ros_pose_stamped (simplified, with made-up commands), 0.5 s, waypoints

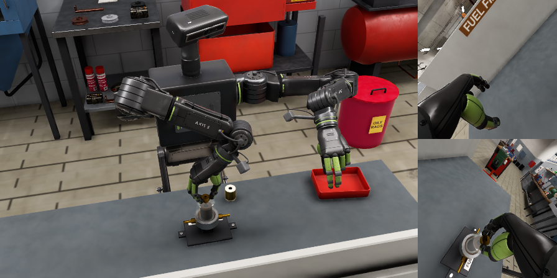R 414 -40 150, -1 0 -100, -1 -100 0, 17, tips 14 30 124, 24 62 125, 7 62 125, -10 40 59, -21 39 53. L 473 311 200, 32 7 -94, -93 23 -30, 72, tips 15 -3 124, 24 -90 126, 6 -90 125, -10 -40 66, -21 -39 60. Base. Camera 1215 -175 967, -79 15 -60, 21 98 -4
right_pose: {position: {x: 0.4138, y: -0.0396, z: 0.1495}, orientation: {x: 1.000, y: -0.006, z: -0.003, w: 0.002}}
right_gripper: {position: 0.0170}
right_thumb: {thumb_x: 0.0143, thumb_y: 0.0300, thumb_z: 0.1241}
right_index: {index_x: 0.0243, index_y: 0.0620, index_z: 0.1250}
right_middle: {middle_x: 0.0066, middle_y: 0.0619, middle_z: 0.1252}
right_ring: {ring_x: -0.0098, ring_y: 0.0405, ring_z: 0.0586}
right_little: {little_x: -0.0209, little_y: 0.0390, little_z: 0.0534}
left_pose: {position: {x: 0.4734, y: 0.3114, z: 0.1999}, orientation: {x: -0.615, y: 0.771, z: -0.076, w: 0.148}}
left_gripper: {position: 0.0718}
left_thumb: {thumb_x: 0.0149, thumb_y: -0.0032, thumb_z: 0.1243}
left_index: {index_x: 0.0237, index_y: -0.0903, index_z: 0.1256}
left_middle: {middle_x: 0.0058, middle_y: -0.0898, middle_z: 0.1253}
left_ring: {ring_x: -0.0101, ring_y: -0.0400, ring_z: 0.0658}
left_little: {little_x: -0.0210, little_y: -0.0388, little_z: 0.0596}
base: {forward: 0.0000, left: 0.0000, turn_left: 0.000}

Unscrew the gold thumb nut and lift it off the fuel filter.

right_pose: {position: {x: 0.4145, y: -0.0408, z: 0.1496}, orientation: {x: 0.894, y: 0.448, z: 0.000, w: 0.002}}
right_gripper: {position: 0.0030}
right_thumb: {thumb_x: 0.0166, thumb_y: 0.0497, thumb_z: 0.1176}
right_index: {index_x: 0.0228, index_y: 0.0537, index_z: 0.1222}
right_middle: {middle_x: 0.0062, middle_y: 0.0521, middle_z: 0.1212}
right_ring: {ring_x: -0.0098, ring_y: 0.0415, ring_z: 0.0566}
right_little: {little_x: -0.0206, little_y: 0.0399, little_z: 0.0522}
left_pose: {position: {x: 0.4736, y: 0.3114, z: 0.1998}, orientation: {x: -0.615, y: 0.771, z: -0.075, w: 0.150}}
left_gripper: {position: 0.0721}
left_thumb: {thumb_x: 0.0151, thumb_y: -0.0031, thumb_z: 0.1243}
left_index: {index_x: 0.0239, index_y: -0.0904, index_z: 0.1253}
left_middle: {middle_x: 0.0058, middle_y: -0.0893, middle_z: 0.1253}
left_ring: {ring_x: -0.0102, ring_y: -0.0401, ring_z: 0.0662}
left_little: {little_x: -0.0211, little_y: -0.0387, little_z: 0.0595}
base: {forward: -0.0005, left: -0.0004, turn_left: 0.000}
